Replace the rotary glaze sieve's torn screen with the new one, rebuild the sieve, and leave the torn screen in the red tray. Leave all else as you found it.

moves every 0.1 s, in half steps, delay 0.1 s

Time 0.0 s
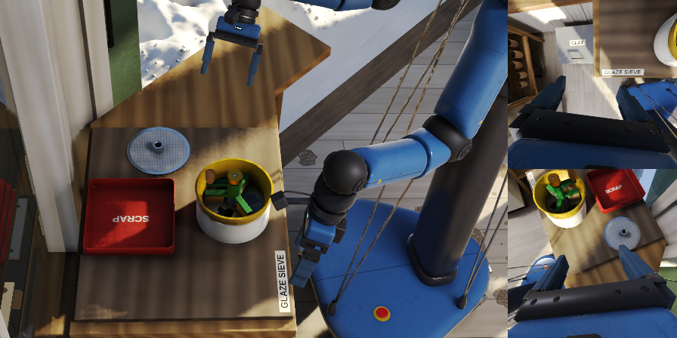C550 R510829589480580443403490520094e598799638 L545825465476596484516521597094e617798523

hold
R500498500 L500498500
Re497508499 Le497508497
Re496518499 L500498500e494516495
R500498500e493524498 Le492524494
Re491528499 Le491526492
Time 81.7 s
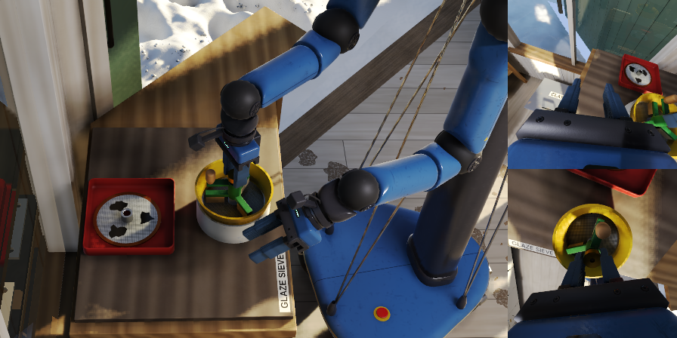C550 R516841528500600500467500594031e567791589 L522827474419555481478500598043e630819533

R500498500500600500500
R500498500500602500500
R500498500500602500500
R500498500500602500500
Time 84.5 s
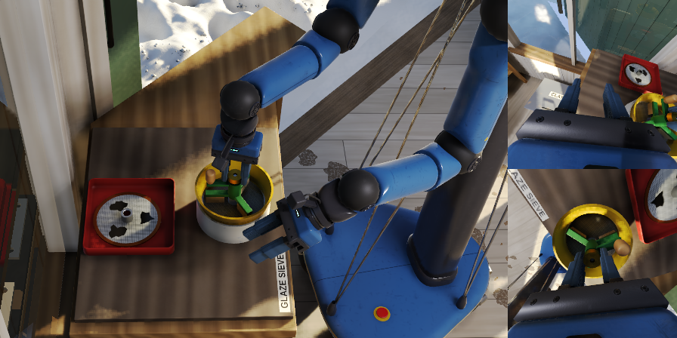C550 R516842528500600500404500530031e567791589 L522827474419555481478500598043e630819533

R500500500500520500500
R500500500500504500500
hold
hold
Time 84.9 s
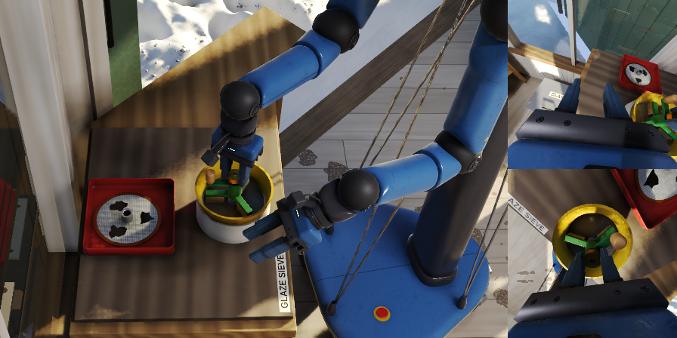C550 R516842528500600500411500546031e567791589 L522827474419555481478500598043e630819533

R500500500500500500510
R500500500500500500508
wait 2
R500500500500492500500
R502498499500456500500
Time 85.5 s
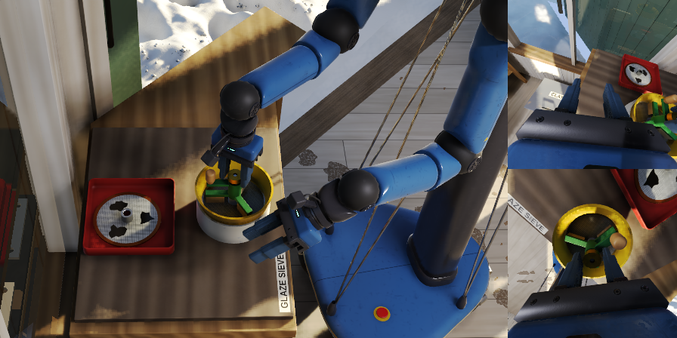C550 R516842528500600500411500545039e567791589 L522827474419555481478500598043e630819533

R502498499500418500500
R500500500500402500500
R500500500500398500500
R500498500500398500500
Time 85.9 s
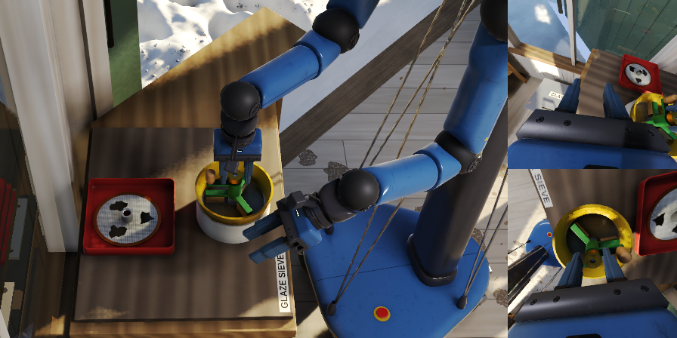C550 R516842528500600500401500486039e567790589 L522827474419555481478500598043e630819533

R501498502500400500500
R501500502500400500500
R500500500500398500500
R500500500500398500500
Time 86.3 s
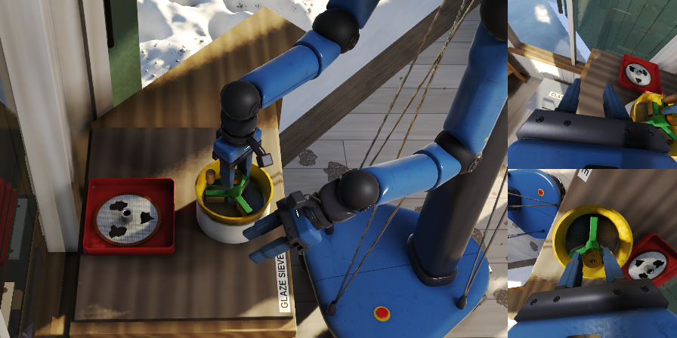C550 R516842528500600500447500415039e567791589 L522827474419555481478500598043e630819533

R500500500500398500500
R500500500500398500500
R500498500500398500500
R500498500500398500500
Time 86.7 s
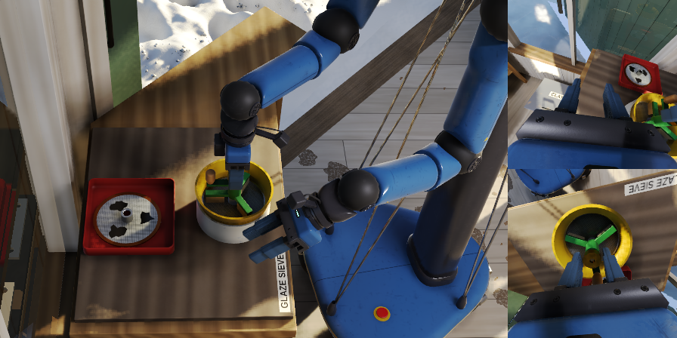C550 R516842528500600500513500401039e567791590 L522827474419555481478500598043e630819533

R500500500500398500500
R500500500500398500500
R501498502500398500500
R503498501500398500500
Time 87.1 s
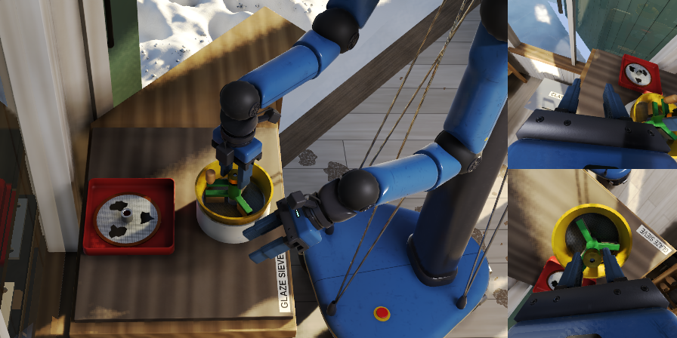C550 R516842528500600500579500439039e567791589 L522827474419555481478500598043e630819533

R502500499500400500500
R500500500500400500500
R500500500501398502500
R500500500501398502500
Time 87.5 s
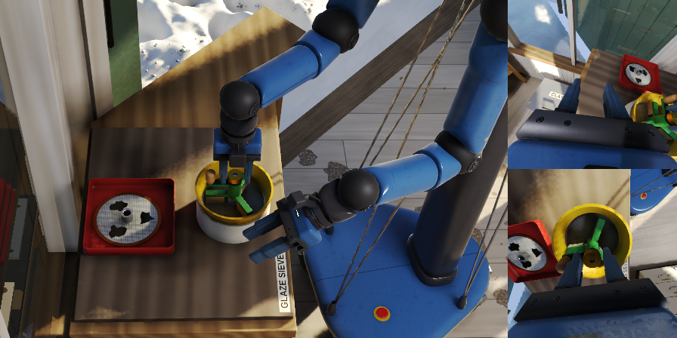C550 R516842528500600500599500512039e566791590 L522827474419555481478500598043e630819533

R500500500500398500500
R500498500500398500500
R500498500500398500500
R500500500500398500500
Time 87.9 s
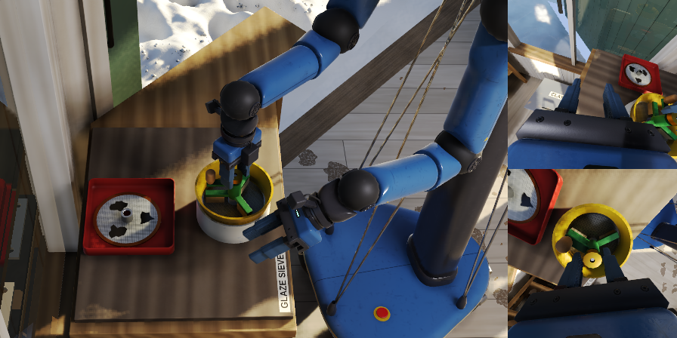C550 R516842528500600500562500579039e567791589 L522827474419555481478500598043e630819533

R500500500500398500500
R501500502500400500500
R501498502500398500500
R500498500500398500500
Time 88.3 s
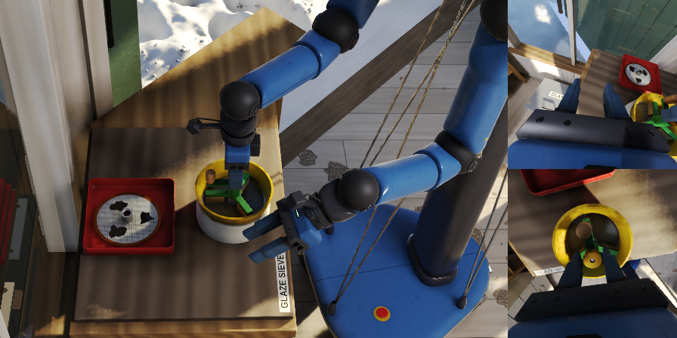C550 R516842528500600500479500598039e567791589 L522827474419555481478500598043e630819533

R500500500500406500500
R502500499500442500500
R502500499500480500500
hold
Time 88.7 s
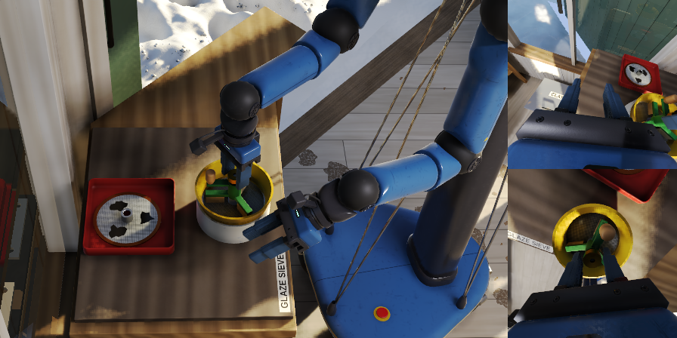C550 R516842528500600500438500579039e567790589 L522827474419555481478500598043e630819533

hold
R500498500500500500461
hold
hold
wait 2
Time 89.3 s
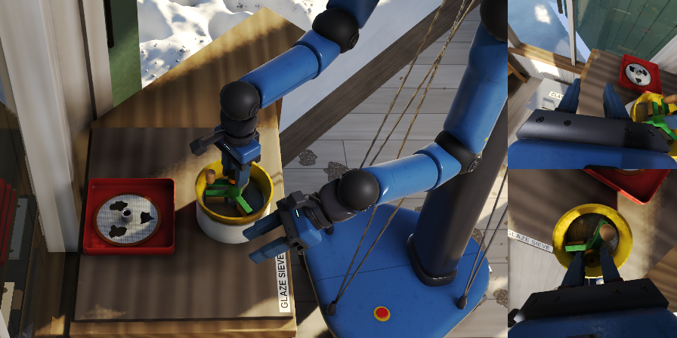C550 R516842528500600500438500578030e566790589 L522827474419555481478500598043e630819533

hold
R500500500500508500500
R500500500500544500500
R500500500500582500500
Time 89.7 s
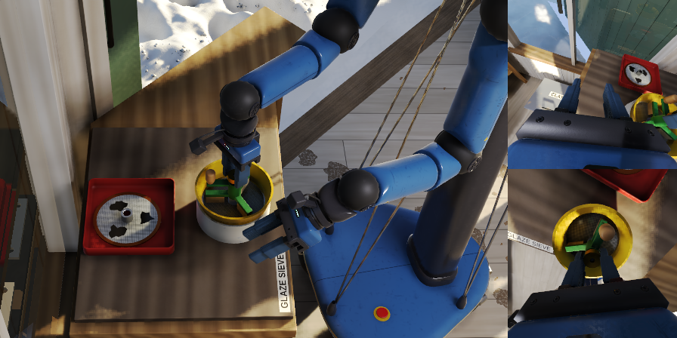C550 R516842528500600500444500583030e566790589 L522827474419555481478500598043e630819533

R500500500500598500500
R500500500500602500500
R500500500500602500500
R500500500500600500500
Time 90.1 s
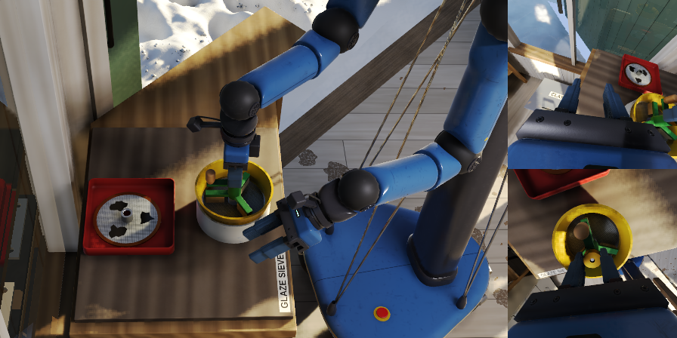C550 R516842528501600500515500599030e566790589 L522827474419555481478500598043e630819533

R500500500501600502500
R500500500501602502500
R500500500500602500500
R500500500500602500500
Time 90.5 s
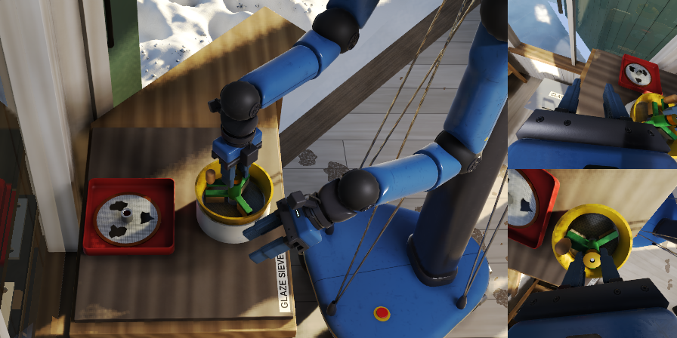C550 R516842528500600500580500560030e567790589 L522827474419555481478500598043e630819533

R500500500500602500500
R500500500500602500500
R500500500500602500500
R500500500500602500500
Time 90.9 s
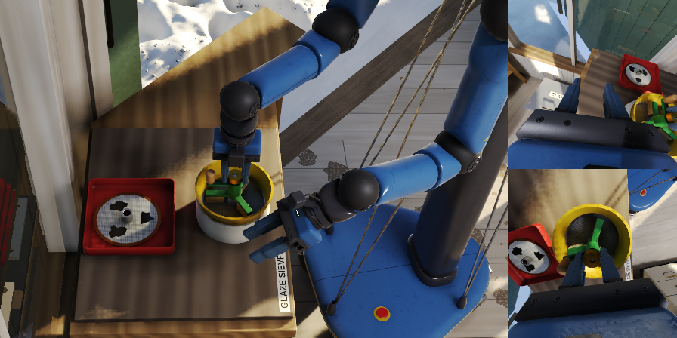C550 R516842528500600500599500487030e566790589 L522827474419555481478500598043e630819533

R500500500500602500500
R500500500500602500500
R500500500501602502500
R500500500501602502500
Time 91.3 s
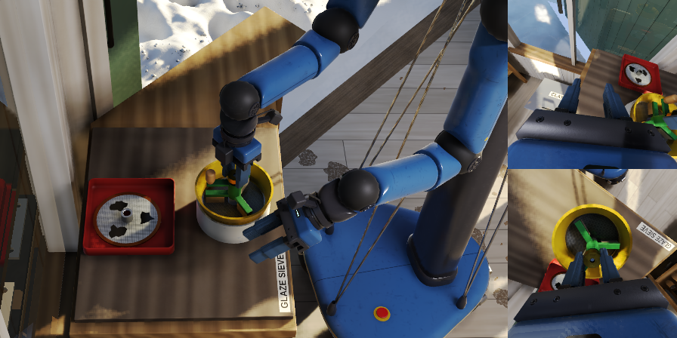C550 R516842528501600500561500421030e566790589 L522827474419555481478500598043e630819533

R500500500500602500500
R500500500500602500500
R500500500500602500500
R500500500500602500500
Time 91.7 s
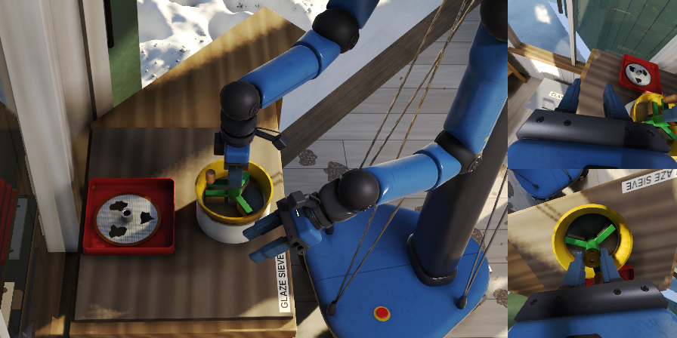C550 R516842528500600500487500401030e567790589 L522827474419555481478500598043e630819533

R500500500500600500500
R500500500500600500500
R500500500500602500500
R500500500500604500500
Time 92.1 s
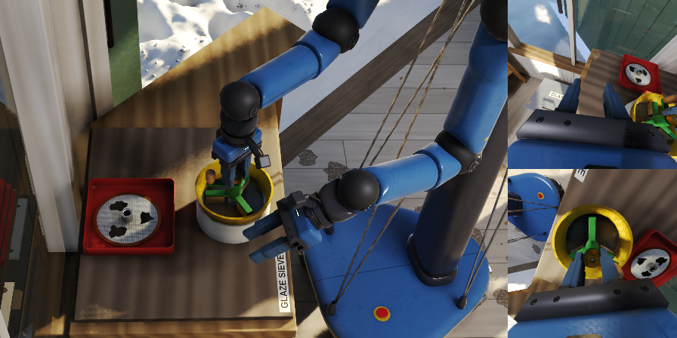C550 R516842528500600500422500438030e567790589 L522827474419555481478500598043e630819533

R500500500500602500500
R500500500500602500500
R500500500500602500500
R500500500500594500500
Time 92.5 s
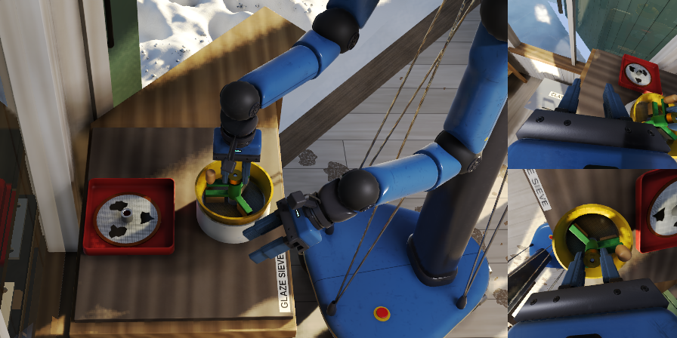C550 R516842528500600500401500512030e567790589 L522827474419555481478500598043e630819533

R500500500500558500500
R500500500500520500500
hold
hold
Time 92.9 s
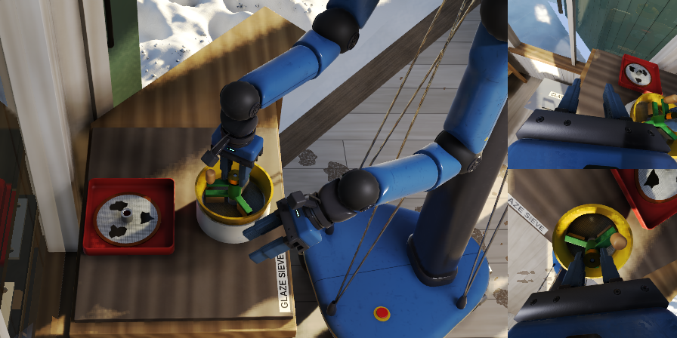C550 R516842528500600500411500546030e567790589 L522827474419555481478500598043e630819533

R500500500500500500510
R500500500500500500508
hold
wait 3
R502500499500476500500
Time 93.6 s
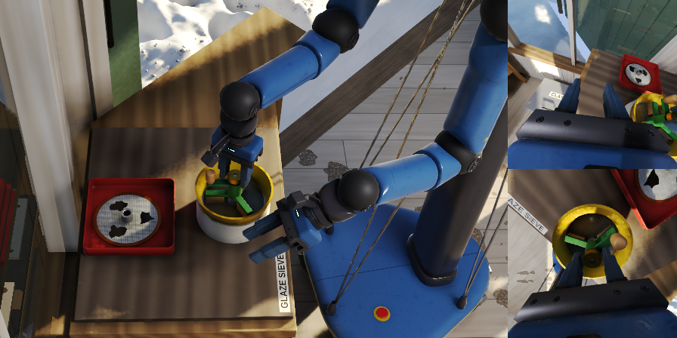C550 R516842528500600500411500546038e567790589 L522827474419555481478500598043e630819533

R502500499500434500500
R501500502500408500500
R501500502500400500500
R500500500500398500500
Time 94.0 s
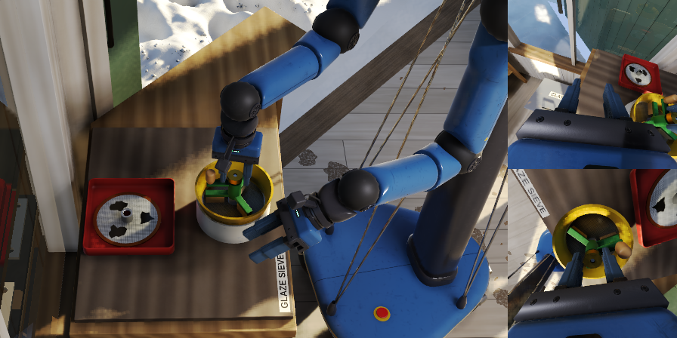C550 R516842528500600500400500505038e567791589 L522827474419555481478500598043e630819533

R500498500500398500500
R500498500500398500500
R500500500500398500500
R500500500500400500500
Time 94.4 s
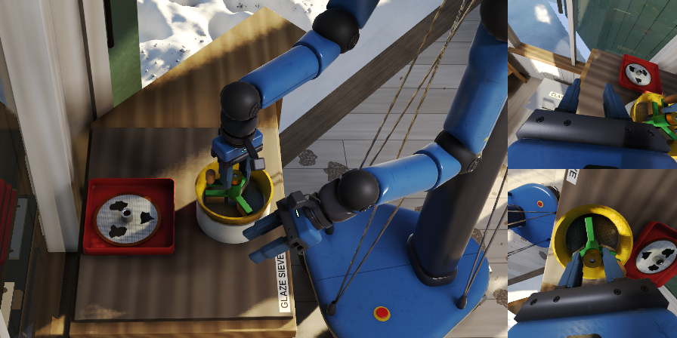C550 R516842528500600500426500433038e567791589 L522827474419555481478500598043e630819533

R500498500500400500500
R500498500500398500500
R500500500500398500500
R500500500500398500500
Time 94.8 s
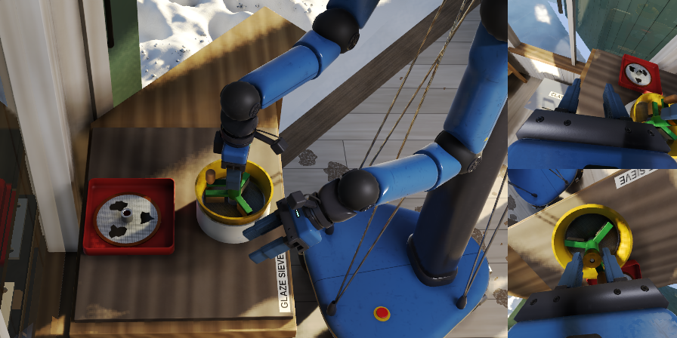C550 R516842528500600500494500400038e567791589 L522827474419555481478500598043e630819533

R501500502500398500500
R501500502500398500500
R502500499500398500500
R502498499500400500500
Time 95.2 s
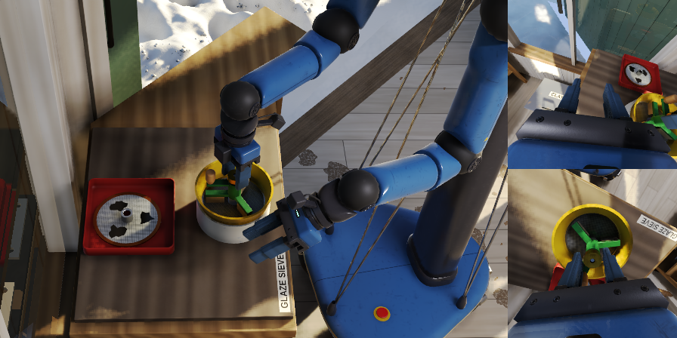C550 R516842528500600500566500425038e567791590 L522827474419555481478500598043e630819533

R500498500500400500500
R500500500500398500500
R500500500500398500500
R500498500501398502500
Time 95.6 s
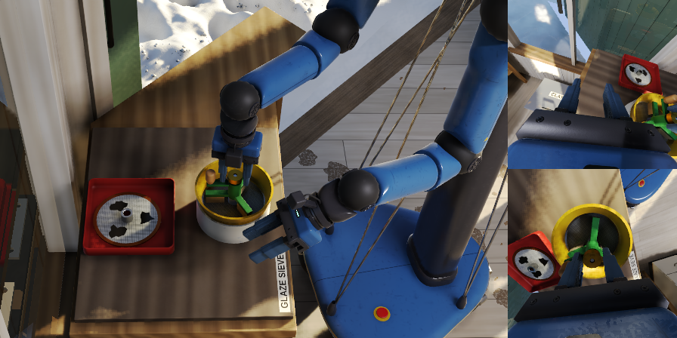C550 R516842528501600500600499493038e567791590 L522827474419555481478500598043e630819533

R500498500501398502500
R500500500500398500500
R500500500500398500500
R501500502500398500500
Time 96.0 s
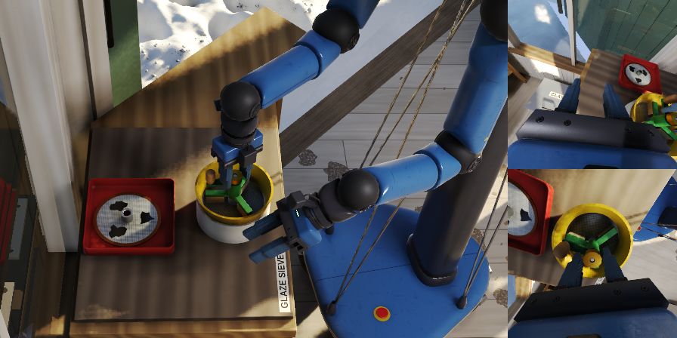C550 R516842528500600500576500565038e567791589 L522827474419555481478500598043e630819533

R501500502500400500500
R500500500500400500500
R500498500500398500500
R502498499500398500500
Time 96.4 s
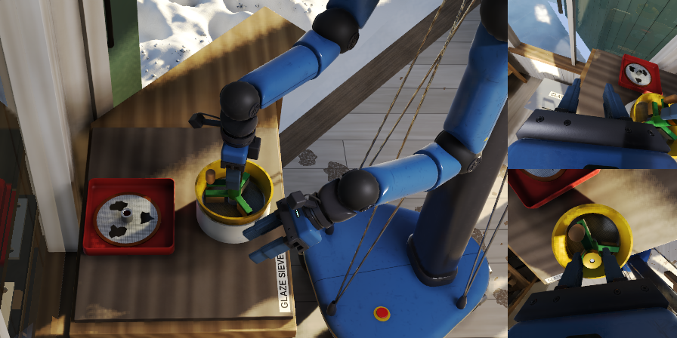C550 R516842528500600500509500600038e567791590 L522827474419555481478500598043e630819533

R500500500500398500500
R500500500500422500500
R500498500500464500500
hold
